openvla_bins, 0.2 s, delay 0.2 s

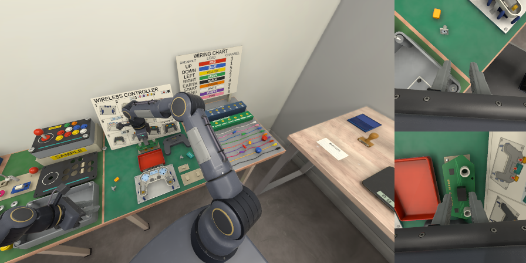R -289 52 835, 0 66 75, -38 -69 62, 28. L -414 294 586, 25 25 94, 87 37 -33, 30. Base. Camera 1528, 0 -66 -75

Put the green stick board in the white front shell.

128 128 128 128 128 128 64 128 128 128 128 128 128 70 128 128 128
